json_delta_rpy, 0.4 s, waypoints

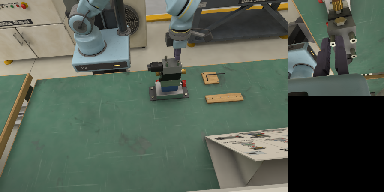R 412 415 216, 3 2 -100, 100 2 3, 9. Base. Camera 873 288 654, -56 -1 -83, 6 100 -5

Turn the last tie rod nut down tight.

{"arm": {"position": {"x": -14.0, "y": 2.0, "z": -3.1}, "rotation": {"roll": -0.7, "pitch": 1.7, "yaw": -29.4}, "grip": 0.00}, "base": {"forward": 0.0, "left": -0.2, "turn_left": 0.0}}
